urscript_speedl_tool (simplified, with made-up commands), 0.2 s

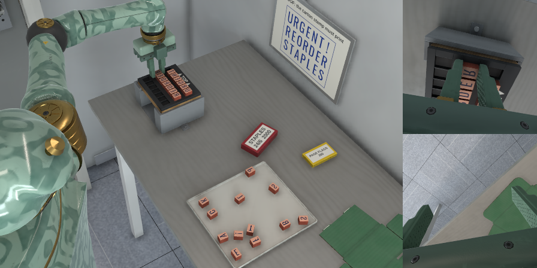R 105 804 143, 0 100 0, 2 0 100, 110. L -126 959 1097, 1 100 0, 85 -1 52, 21. Base. Camera 1066, 0 75 66, 100 0 0

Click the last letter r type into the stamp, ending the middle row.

right: speedl(in_tool([0.000, 0.000, 0.000, 0.00, 0.00, 0.00]), a=5)
right: rq_move(0)
left: speedl(in_tool([0.000, 0.000, 0.000, -0.01, 0.02, 0.00]), a=5)
left: rq_move(172)
set_base([0.000, 0.000, 0.00])
